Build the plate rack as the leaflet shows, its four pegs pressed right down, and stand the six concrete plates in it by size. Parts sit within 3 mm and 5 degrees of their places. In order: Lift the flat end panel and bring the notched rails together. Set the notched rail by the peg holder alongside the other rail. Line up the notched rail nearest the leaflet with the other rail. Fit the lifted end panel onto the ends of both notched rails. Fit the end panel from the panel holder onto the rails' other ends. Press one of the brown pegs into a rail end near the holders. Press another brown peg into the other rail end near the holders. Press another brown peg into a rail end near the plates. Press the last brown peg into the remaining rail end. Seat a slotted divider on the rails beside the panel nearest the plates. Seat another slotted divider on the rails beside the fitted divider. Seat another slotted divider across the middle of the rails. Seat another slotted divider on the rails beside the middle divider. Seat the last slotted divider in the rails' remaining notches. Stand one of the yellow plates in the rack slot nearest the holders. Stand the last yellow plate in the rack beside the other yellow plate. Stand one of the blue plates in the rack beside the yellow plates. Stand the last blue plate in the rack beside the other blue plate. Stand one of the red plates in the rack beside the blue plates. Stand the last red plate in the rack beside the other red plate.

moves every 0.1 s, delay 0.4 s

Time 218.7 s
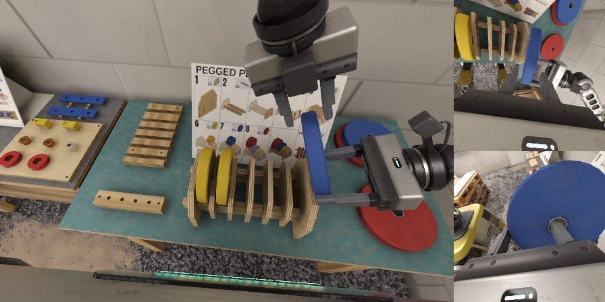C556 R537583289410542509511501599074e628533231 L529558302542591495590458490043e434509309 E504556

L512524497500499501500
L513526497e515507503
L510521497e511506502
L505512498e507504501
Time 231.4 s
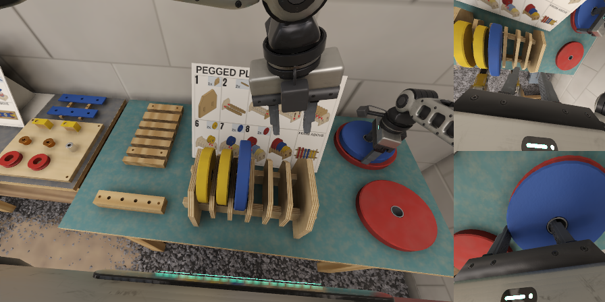C556 R613641342499600498537503593074e603559277 L527570307524597497596476489040e442510310 E504556

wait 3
R499487500500499501500 L510493506500500497500
R497472500501499502500 L520485512499500493503
R492455498503499508500e524481483 L527478515499500490500
R487441496506498513500e529478476 L528476515499500489503
R484437494507497515500e528477474 L524480513499500491500
R482440493507497516500e523480475 L517486510499500493500
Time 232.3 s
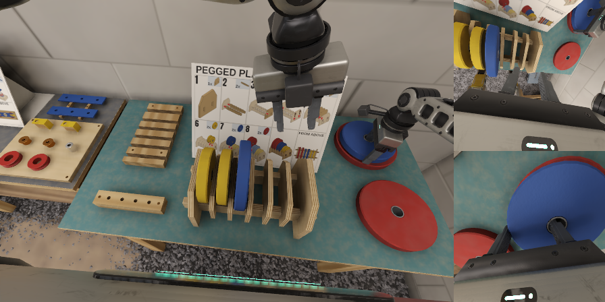C556 R612637340497600496536505593074e605558275 L531567309529596497595471489041e443511309 E504556

R480443493507497517500e518484477 L509493505
R478444491507497517500e515486479
R474448487507497517500e514488477
R469454483508497518500e514489474
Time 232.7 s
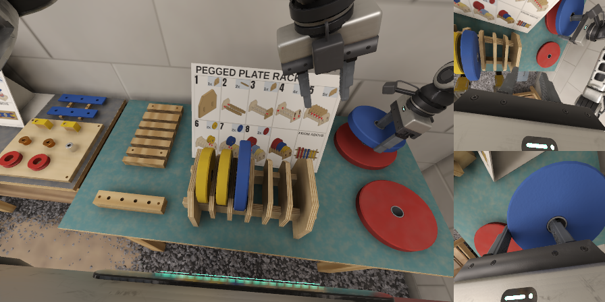C556 R605611337472596502531507595074e616549265 L542558316542591495590458490044e447512310 E504556

R463463479508496518500e513490471
R458469476508496518500e511491471
R454475473507497518500e510489470
R453478472507497518500e509486470
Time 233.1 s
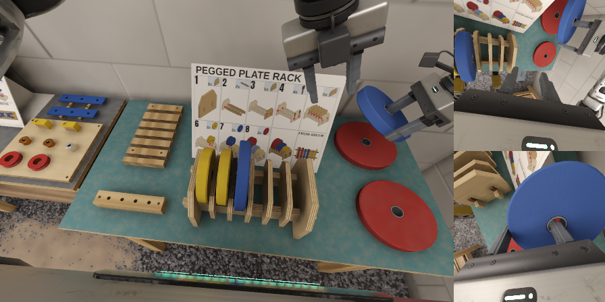C556 R593592330448585507524507597074e622544255 L543558316542591495590458490044e448512310 E504556

R453482470507497518500
R453485470507497518500
R455490472507497517500
R459494475506497515500
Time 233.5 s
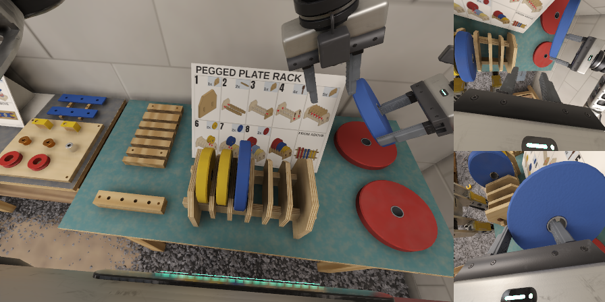C556 R573584318427568509517505598073e626540243 L542558316542591495590458490044e448512310 E504556

R469496481505498512500
R480497487505499508500
R490497494504499505500
R495497497
